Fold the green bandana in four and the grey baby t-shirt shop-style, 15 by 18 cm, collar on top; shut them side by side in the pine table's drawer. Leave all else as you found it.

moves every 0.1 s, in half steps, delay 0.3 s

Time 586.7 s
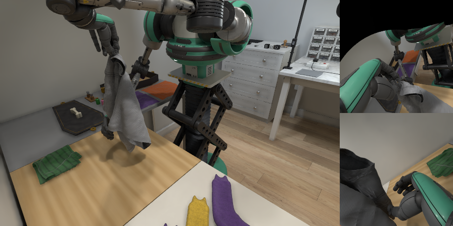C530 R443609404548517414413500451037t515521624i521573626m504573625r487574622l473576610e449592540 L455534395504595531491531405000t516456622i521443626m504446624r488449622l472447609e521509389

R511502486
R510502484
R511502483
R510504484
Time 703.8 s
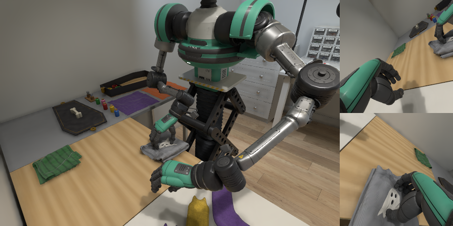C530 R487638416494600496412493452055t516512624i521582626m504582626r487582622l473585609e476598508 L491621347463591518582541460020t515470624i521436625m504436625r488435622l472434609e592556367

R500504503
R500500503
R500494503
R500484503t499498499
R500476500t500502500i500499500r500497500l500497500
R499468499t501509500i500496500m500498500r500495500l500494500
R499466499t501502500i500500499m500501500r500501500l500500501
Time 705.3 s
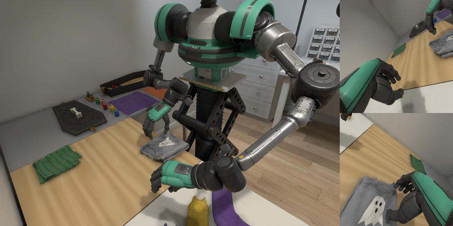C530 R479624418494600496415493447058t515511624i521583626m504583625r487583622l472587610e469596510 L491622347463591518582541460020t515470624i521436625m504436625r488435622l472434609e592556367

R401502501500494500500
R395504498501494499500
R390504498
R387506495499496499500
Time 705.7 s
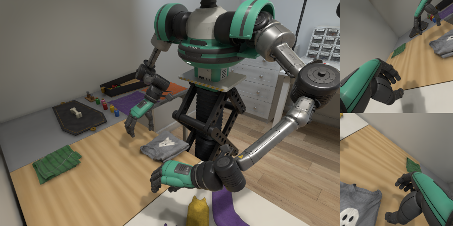C530 R461622419494600496419493442070t515505624i521589625m504589625r487590622l472592608e459590516 L491621347463591518582541460020t515470624i521436625m504436625r488435622l472434609e592556367

R384508495500494500500e465468510
R381508492500494500500e465468502
R383508491500494500500
R384510490
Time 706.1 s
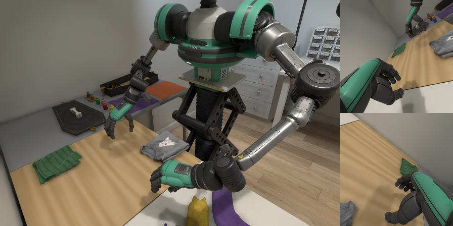C530 R440623418495600496421494439070t515505624i521589625m504589625r487590622l472592608e452585520 L491622347463591518582541460020t515470624i521436625m504436625r488435622l472434609e592556367

R387512489500496500500
R391512488500494500500
R397512485500494500500
R404514484500494500500
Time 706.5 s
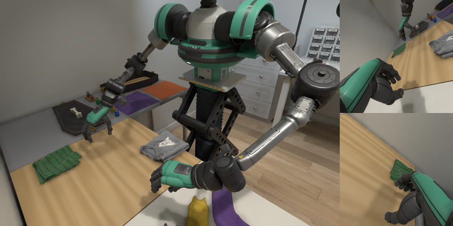C530 R416625416496600497424495436070t515505624i521589625m504589625r487590622l472592608e446579519 L491622347463591517582541460020t515470624i521436625m504436625r488435622l472434609e592556367

R411516482500494500500
R419516482500494500500
R431516482500494500500
R438520481
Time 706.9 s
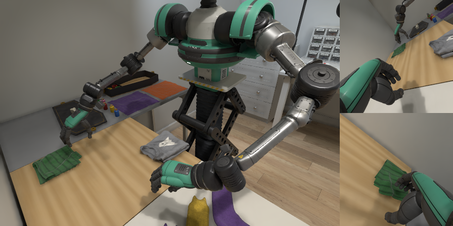C530 R395627413497600497426495433070t515505624i521589625m504589625r487590622l472592608e442575512 L491622347463591517582541460020t515470624i521436625m504436625r488435622l472434609e592556367

R445526479501496501500
R453530479501494501500
R467530482
R482528487
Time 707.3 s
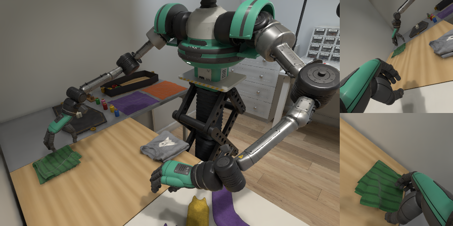C530 R379631410498600497429496430070t515505624i521589625m504589625r487590622l472592608e440572501 L491622347463591517582541460020t515470624i521436625m504436625r488435622l472434609e592556367

R494524494500498500500
R499520499
R500516500
R500512497
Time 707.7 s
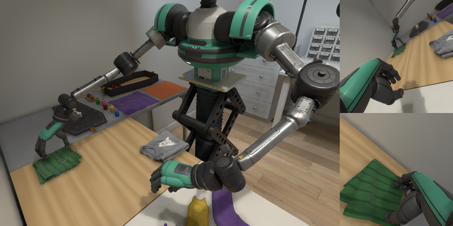C530 R372636406497600497431496428070t515505624i521589625m504589625r487590622l472592608e441568489 L491622347463591517582541460020t515470624i521436625m504436625r488435622l472434609e592556367

R500508497
R500504500
hold
hold
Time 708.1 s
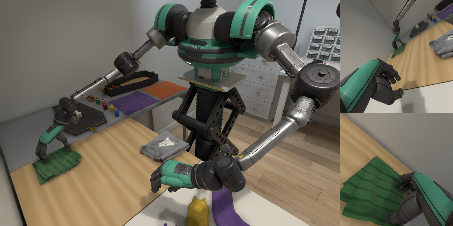C530 R371640406498600497431496428070t515505624i521589625m504589625r487590622l472592608e442568486 L491622347463591517582541460020t515470624i521436625m504436625r488435622l472434609e592556367

R500502500
hold
Rt500500501
hold
hold
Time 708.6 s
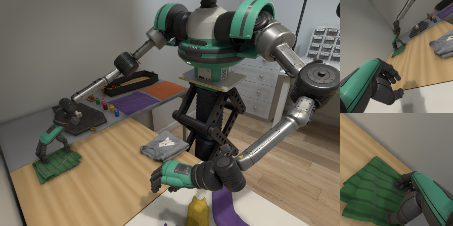C530 R371640406498600497431496428070t515504624i521589625m504589625r487590622l472592608e442568485 L491622347463591518582541460020t515470624i521436625m504436625r488435622l472434609e592556367

R501504501t501500500
R503504503499502501500t501498500
R509504506499504501500t501503500i500497500m500499500r500494500l500494501
R517504508500508500500t501508500i500495500m500497500
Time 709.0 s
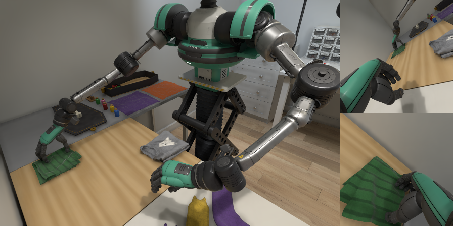C530 R371640405498600497431496428070t515504625i521589625m504589625r487590622l472592608e442567485 L491622347463591518582541460020t515470624i521436625m504436625r488435622l472434609e592556367

R527506513500510500500t501509500i500495500r500495500
R540504514500510500500t501505500i500496500m500496500r500496500l500497500
R550504518500512500500i500496500m500495500r500494500l500495500e502528561
R555504521500512500500i500496500m500495500r500493500l500494500e505526561
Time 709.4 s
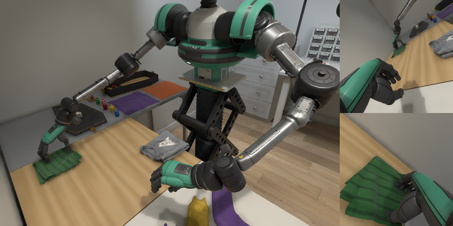C530 R373640406497600497428496430062t514510625i521586625m504587625r487585622l472586609e442569488 L491622347463591518582541460020t515470624i521436625m504436625r488435622l472434609e592556367

R558504521500512500500t501499500m500496500l500495500e507524555
R557504522500510500500t501499500i500497500m500497500r500496500l500496500
R554504519500512500500m500497500r500497500l500497500
R548504519500514500500t501499500i500498500r500497500l500497500
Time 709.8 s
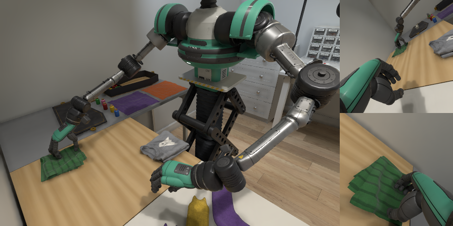C530 R383640410497600498423496436052t514515625i521581625m504582625r487578622l472580609e442575499 L491622347463591518582541460020t515470624i521436625m504436625r488435622l472434609e592556367

R545504519500516500500i500498500m500498500r500497499
R544504518500518500500t500499500m500498500l500498500
R544502518500520500500t500499500i500498500r500498500l500498500
R543502517500520500500m500498500
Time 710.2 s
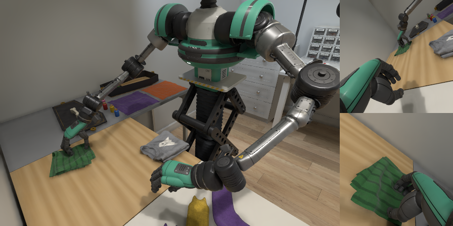C530 R393640414496600498418496443048t515516624i521578625m504579625r487574622l472576609e445579507 L491621347463591518582541460020t515470624i521436625m504436625r488435622l472434609e592556367

R541504518500520500500t500499500r500498500
R541502518500520500500i500499500l500499500
R541502518500520500500t500499500m500499500l500498500
R543502517500520500500t500499500i500499500r500499500
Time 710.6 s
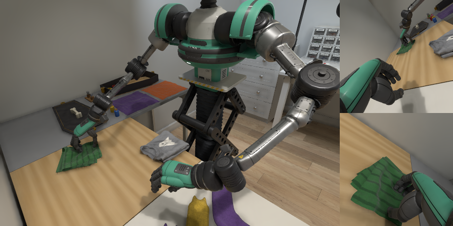C530 R401640417496600498411495454045t515517624i521576625m504576625r487572622l472574609e448582511 L491622347463591518582541460020t515470624i521436625m504436625r488435622l472434609e592556367

R543502517500520500500i500499500
R541502518500520500500m500499500r500499500e513510507
R538502518500518500500t500500501i500499500
R538502518500518500500
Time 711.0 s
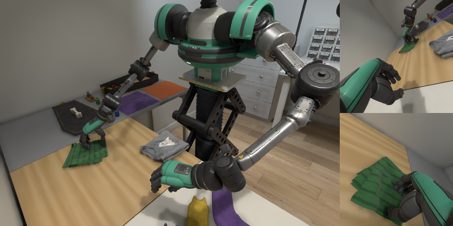C530 R409640421496600498406496467043t515518624i521576625m504575625r488570621l472572609e451585514 L491622347463591518582541460020t515470624i521436625m504436625r488435622l472434609e592556367

R538502518501520499500i500499500r500499500l500499500
R538502518501520499500t500499500i500498500m500499500r500498500l500498500
R538502518500520500500t500499500m500498500
R535502515500518500500
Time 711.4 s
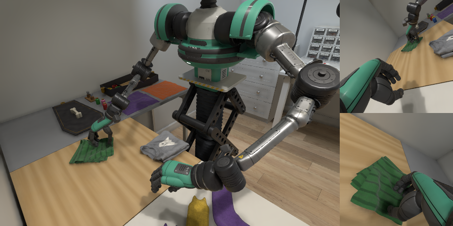C530 R417640424496600499402495479040t515520624i521575625m504574625r488569621l472572609e454587515 L491622347463591518582541460020t515470624i521436625m504436625r488435622l472434609e592556367

R530502515500516500500i500499500r500499500l500499500
R524502513500512500500
R517502508500510500500t500499500i500499500m500499500
R510502504
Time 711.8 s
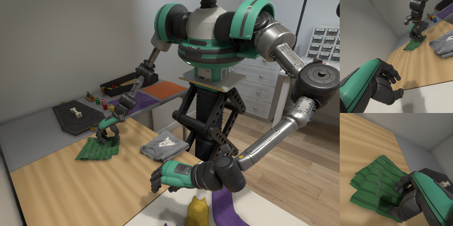C530 R424640428496600499400496492038t515520624i521573625m504573625r488568621l472570610e458590516 L491622347463591518582541460020t515470624i521436625m504436625r488435622l472434609e592556367

Rt500499500l500499500
Ri500499500r500499500
Rt500499500
hold
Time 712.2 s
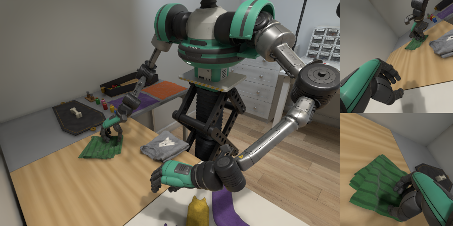C530 R426640429496600500400496498036t515521624i521572625m504572625r488567621l472569610e460591516 L491622347463591518582541460020t515470624i521436625m504436625r488435622l472434609e592556367

R501500501t500499500
R501496501i500501500r500503500l500502500
R500490500t500500501m500501501r500506500l500505500
R499482499i500502500r500507500l501507500
R499478501m500501500
R499474501r500502500
R499474501500496500500i500499500l500500499
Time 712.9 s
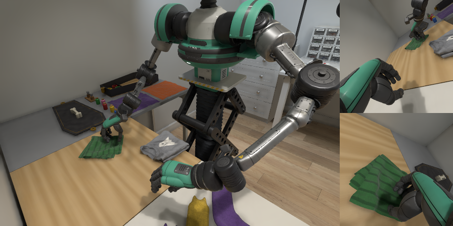C530 R427640429496600500400496498036t515520624i521572625m504572625r488569621l472571610e460591516 L491622347463591518582541460020t515470624i521436625m504436625r488435622l472434609e592556367

R497472500500484500500r500499500l500499500
R496474504501472499500m500499500e473480530
R492474509501464499500
R487474510500462500500
